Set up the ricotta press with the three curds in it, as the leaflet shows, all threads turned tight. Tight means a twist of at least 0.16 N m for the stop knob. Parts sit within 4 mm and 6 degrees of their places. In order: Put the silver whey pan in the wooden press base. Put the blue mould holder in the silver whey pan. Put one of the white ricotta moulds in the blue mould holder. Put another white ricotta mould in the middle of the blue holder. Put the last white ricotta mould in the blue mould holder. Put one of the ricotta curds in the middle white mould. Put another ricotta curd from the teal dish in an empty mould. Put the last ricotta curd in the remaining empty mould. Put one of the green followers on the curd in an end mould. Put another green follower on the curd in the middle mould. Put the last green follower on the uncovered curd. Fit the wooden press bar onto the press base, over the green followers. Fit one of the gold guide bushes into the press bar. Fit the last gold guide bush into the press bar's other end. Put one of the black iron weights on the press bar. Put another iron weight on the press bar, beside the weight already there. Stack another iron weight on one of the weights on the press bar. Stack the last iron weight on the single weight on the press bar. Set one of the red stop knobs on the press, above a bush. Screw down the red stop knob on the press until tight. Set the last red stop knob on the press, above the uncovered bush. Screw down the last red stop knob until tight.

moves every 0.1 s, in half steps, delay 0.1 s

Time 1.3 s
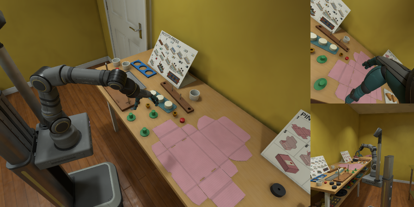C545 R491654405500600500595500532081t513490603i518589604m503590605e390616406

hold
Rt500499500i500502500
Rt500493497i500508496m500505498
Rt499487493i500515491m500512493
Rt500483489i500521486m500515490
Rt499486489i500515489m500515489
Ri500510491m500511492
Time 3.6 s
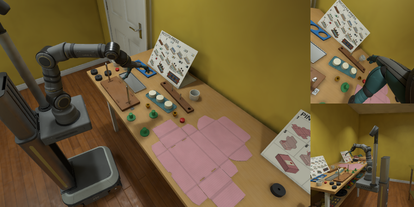C545 R474654467500600500589500545081t512469589i518610590m503611591e374616453

B503566530
B502560527
B502553524
B502544521
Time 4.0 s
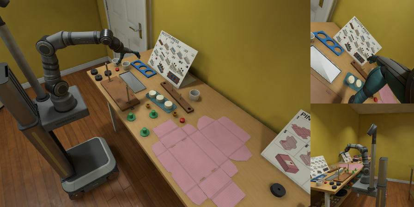C545 R460654502500600500585500553081t512469589i518610590m503611591e362616480

B502535516
B502524511
B501513506
hold
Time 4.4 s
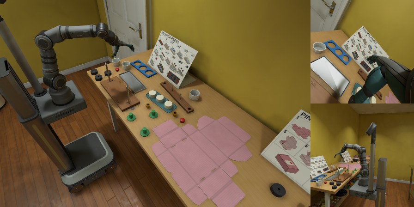C545 R450654521500600500582500557081t512469589i518610590m503611591e354616494

hold
hold
hold
hold
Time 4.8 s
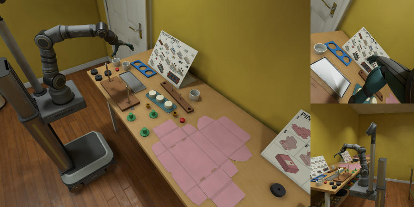C545 R450654522500600500582500557081t512469589i518610590m503611591e353616495

hold
Rt500501500i500498501m500499500
R501494502t500505504i500494505m500495504
R501494504
R501512512i500495504m500496504
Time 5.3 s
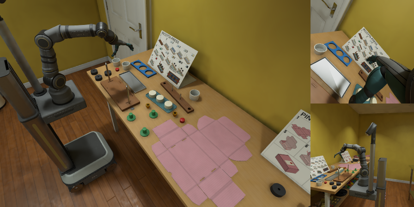C545 R450654522500600500582500557081t512471591i518607593m503608593e353616495

R500540520500502500500t500502502i500496503m500496504
R503574533
R501600544500504500500t500502502i500499501
R504620552500504500500t500501500i500499500m500498500
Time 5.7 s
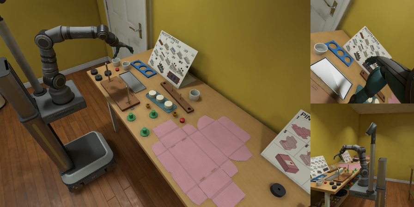C545 R450660526500600500583500556081t513474594i517602596m503604597e353616495

R509630554500506500500t500502501i500496501m500497500
R513634550500506500500t500501500i501500500m500500499
R517636545500506500500i500499500m500500501
R520638540500506500500t500506503i500495502m500497501
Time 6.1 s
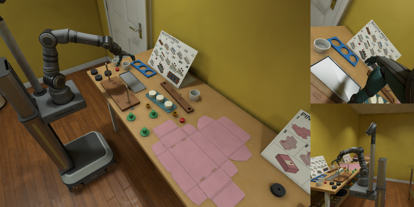C545 R451681535500600500584500554081t513476595i518601597m503602597e355617501

R520638533t500513506i499490504m500494502
R519634525500504500500t501515508i500489505m500493502
R515624516t500511505m500496501
R510602510i500498501m500499500e545528526
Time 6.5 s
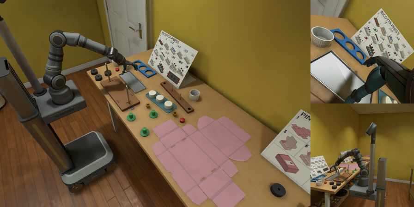C545 R454704540500600500585501552081t513489602i517590601m503596599e363622510

R504576505t500486493i500513494m500508498e534522514
R501546502m500508498e519512508
Rt500487494
hold
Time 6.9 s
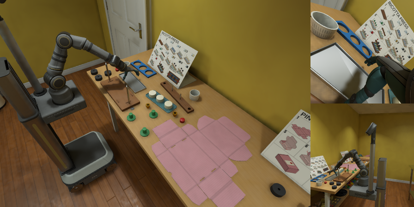C545 R455716541500600500586500551081t513479597i518600597m503602598e370626513

Ri500501500
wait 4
R503498500
hold
hold
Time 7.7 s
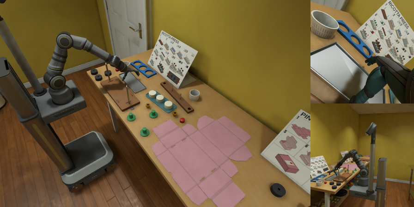C545 R455716541500600500586500552081t513476596i518602596m503603597e370626513

hold
hold
R502502503
R503506508
R503516508
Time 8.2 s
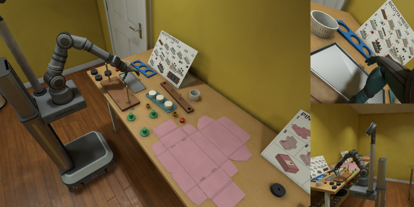C545 R455716541500600500586500552081t513476596i518602596m503603597e370626514

R501524504
R500530500
R502530499
R500526500
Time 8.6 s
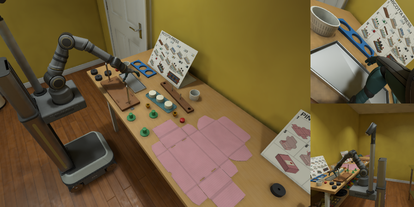C545 R456720542500600500586500552081t513476596i518602596m503603597e372627514

R502520499
R500512500
R502506499
hold
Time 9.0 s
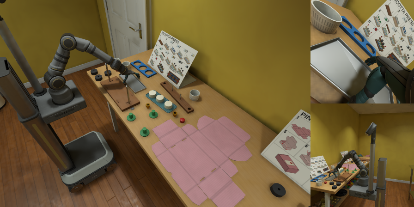C545 R456723542500600500586500551081t513476596i518602596m503603597e374628514

hold
hold
Rt487502500m500487507
Rt484512504m500484506
Rt489520507m500483505
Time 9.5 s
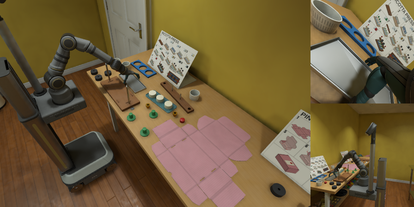C545 R456723542500600500586500552081t506477596i518602596m503596601e374628514

Rt497520506m500497503
Rt497523504m500485503
Rt495521503
Rt494520499
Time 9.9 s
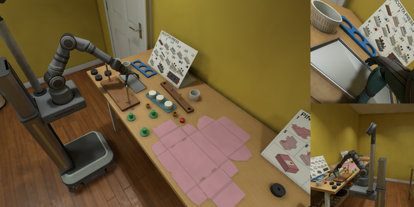C545 R456723542500600500586500551081t498489600i518602596m503597603e374628514

Rt494518500
hold
Rt499515502
Rt501515502m500479503
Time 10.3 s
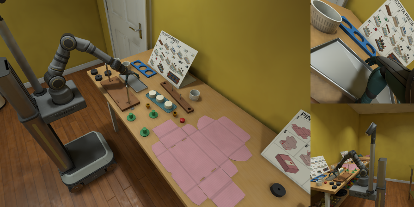C545 R456723542500600500586500551081t493491598i518602596m503597603e374628514

hold
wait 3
R499502498
hold
hold
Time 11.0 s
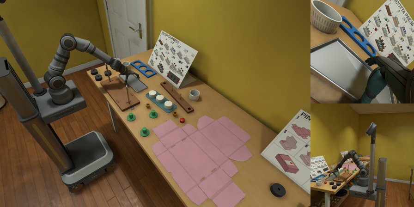C545 R456723542500600500586500552081t494491598i518602596m503597603e374628514

hold
R502500499
hold
R502498499
R500496500
R500494500
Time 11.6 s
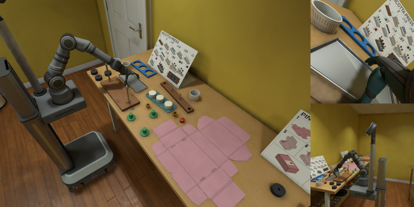C545 R456723542500600500586500552081t494491598i518602596m504597603e374628514

R500492500
R500490500
R500484500
R502468499
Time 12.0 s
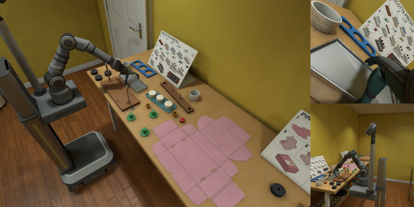C545 R456722542500600500586500552081t494490597i518602596m504597603e374628514

R500448497
R502414499502500499500
R499390498502502499500
R500382497
